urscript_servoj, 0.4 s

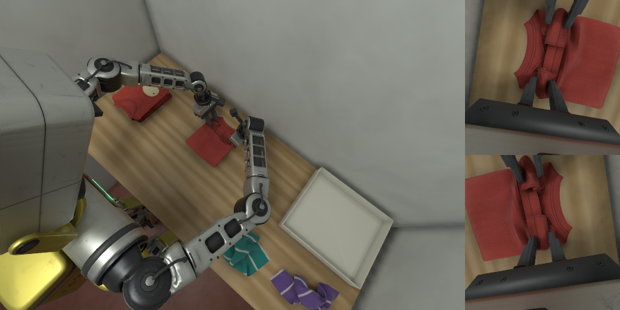R joints 68 19 -77 59 -95 72 -54, 550 -63 820, -1 34 -94, 100 0 -1, 25. L joints 82 18 -106 59 -70 59 -56, 553 62 821, 0 -34 -94, -100 -1 0, 25. Torso joints 404. Base. Camera 210 -258 1653, 31 17 -94, 64 -77 8
servoj([1.1850, 0.3257, -1.3413, 1.0332, -1.6533, 1.2653, -0.9432]) # right
rq_move(197) # right
servoj([1.4322, 0.3173, -1.8417, 1.0288, -1.2216, 1.0217, -0.9728]) # left
rq_move(196) # left
set_torso([0.404])
set_base([0.000, 0.000, 0.0000])

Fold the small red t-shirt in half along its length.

servoj([1.1844, 0.3282, -1.3372, 1.0350, -1.6503, 1.2618, -0.9468]) # right
rq_move(185) # right
servoj([1.4349, 0.3185, -1.8413, 1.0319, -1.2215, 1.0236, -0.9706]) # left
rq_move(185) # left
